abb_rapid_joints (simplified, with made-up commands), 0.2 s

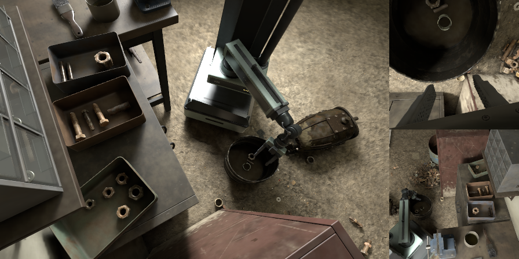R joints -46 5 -28 -81 74, 528 322 350, 44 -21 -87, 44 90 0, 70. Torso joints 74. Camera 906 -47 1490, -35 -5 -93, -29 95 6
MoveAbsJ [-45.9,4.7,-28.0,-81.2,74.1], v10, fine, tool0;
g_MoveTo 70.4;
Set_torso [74.1];

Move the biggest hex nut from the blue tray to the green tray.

MoveAbsJ [-46.0,4.1,-28.3,-81.2,74.3], v150, fine, tool0;
Set_torso [101.8];
